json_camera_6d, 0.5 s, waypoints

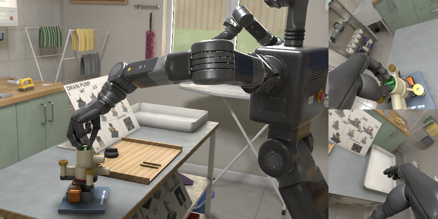R 229 -215 1676, -4 97 23, -79 -17 59, 96, tips 15 -12 123, 21 106 124, 4 106 125, -13 107 122, -28 104 102. L -228 96 1089, -7 96 26, 96 0 27, 11, tips 14 -34 124, 25 -57 126, 5 -64 126, -10 -43 56, -22 -42 51. Base. Camera 539, 4 -97 -23
{"right": {"position": [0.229, -0.215, 1.676], "rotation": [-0.613, 0.161, -0.774, -0.790, -0.170, 0.590], "gripper": 0.096, "thumb": [0.015, -0.012, 0.123], "index": [0.021, 0.106, 0.124], "middle": [0.004, 0.106, 0.125], "ring": [-0.013, 0.107, 0.122], "little": [-0.028, 0.104, 0.102]}, "left": {"position": [-0.228, 0.096, 1.089], "rotation": [-0.264, -0.266, 0.927, 0.962, -0.003, 0.273], "gripper": 0.011, "thumb": [0.014, -0.034, 0.124], "index": [0.025, -0.057, 0.126], "middle": [0.005, -0.064, 0.126], "ring": [-0.010, -0.043, 0.056], "little": [-0.022, -0.042, 0.051]}, "base": [0.000, 0.000, 0.000]}

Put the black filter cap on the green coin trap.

{"right": {"position": [0.229, -0.215, 1.676], "rotation": [-0.613, 0.160, -0.774, -0.790, -0.170, 0.590], "gripper": 0.096, "thumb": [0.015, -0.012, 0.123], "index": [0.021, 0.106, 0.124], "middle": [0.004, 0.106, 0.125], "ring": [-0.013, 0.107, 0.122], "little": [-0.028, 0.104, 0.102]}, "left": {"position": [-0.228, 0.079, 1.085], "rotation": [-0.263, -0.265, 0.928, 0.962, -0.002, 0.272], "gripper": 0.011, "thumb": [0.015, -0.034, 0.124], "index": [0.024, -0.061, 0.126], "middle": [0.006, -0.059, 0.125], "ring": [-0.010, -0.040, 0.063], "little": [-0.022, -0.040, 0.056]}, "base": [0.000, 0.000, 0.000]}
